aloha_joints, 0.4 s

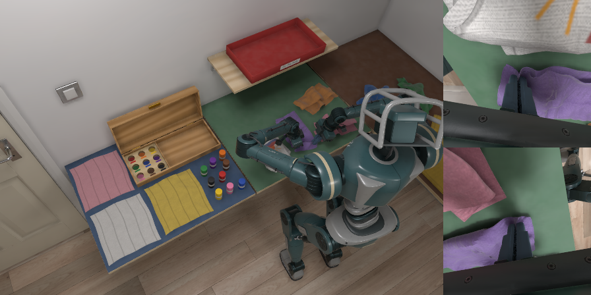R joints 71 32 -100 106 73 -56 -11, 389 -24 24, 1 35 -94, -100 5 0, 2. L joints 75 38 -103 105 81 -54 -26, 397 71 22, -3 -34 -94, 100 -6 -1, 2. Torso joints 363. Base. Camera -435 775 1570, 51 -18 -84, -31 -95 2
[1.307, 0.663, -1.803, 1.841, 1.416, -0.941, -0.451, 0.02, 1.245, 0.560, -1.741, 1.853, 1.272, -0.972, -0.189, 0.02, 0.363, 0.000, 0.000, 0.000]

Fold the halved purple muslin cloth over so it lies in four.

[1.347, 0.666, -1.764, 1.822, 1.474, -0.986, -0.458, 0.00, 1.295, 0.548, -1.699, 1.807, 1.377, -1.018, -0.287, 0.01, 0.364, 0.000, 0.000, 0.000]
